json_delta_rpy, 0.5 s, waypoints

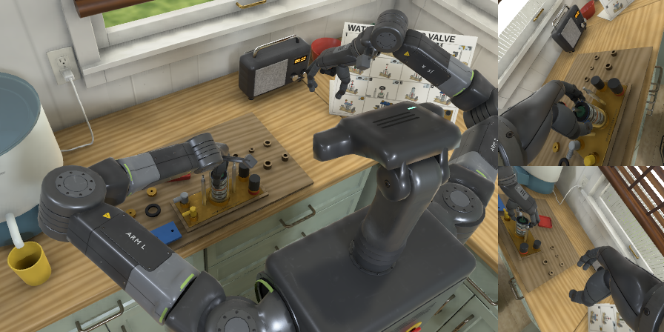R 458 -292 302, 0 -1 -100, 85 52 0, 52, tips 15 13 124, 24 80 125, 6 81 125, -10 40 66, -22 39 60. L 468 9 119, 0 0 -100, -79 62 0, 45, tips 16 -17 124, 24 -76 125, 7 -77 125, -10 -40 61, -21 -39 55. Base. Camera -178 337 994, 55 -36 -75, -50 -87 5

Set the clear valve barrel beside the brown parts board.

{"right": {"position": {"x": -0.3, "y": 0.3, "z": 0.2}, "thumb": {"thumb_x": 0.1, "thumb_y": 0.4, "thumb_z": 0.1}, "index": {"index_x": 0.1, "index_y": -0.5, "index_z": 0.1}, "middle": {"middle_x": 0.0, "middle_y": -0.4, "middle_z": 0.2}, "ring": {"ring_x": 0.0, "ring_y": 0.1, "ring_z": -0.1}, "little": {"little_x": 0.3, "little_y": 0.0, "little_z": 0.1}}, "left": {"position": {"x": 0.1, "y": 0.2, "z": 40.4}, "rotation": {"roll": -0.1, "pitch": -0.1, "yaw": 0.5}, "grip": 0.32, "thumb": {"thumb_x": -0.2, "thumb_y": -12.5, "thumb_z": -1.7}, "index": {"index_x": -1.0, "index_y": 4.4, "index_z": -1.0}, "middle": {"middle_x": -1.0, "middle_y": 6.8, "middle_z": -1.0}, "ring": {"ring_x": 0.0, "ring_y": -0.5, "ring_z": -3.2}, "little": {"little_x": -0.2, "little_y": -0.5, "little_z": -2.2}}, "base": {"forward": 0.4, "left": -0.2, "turn_left": 0.0}}
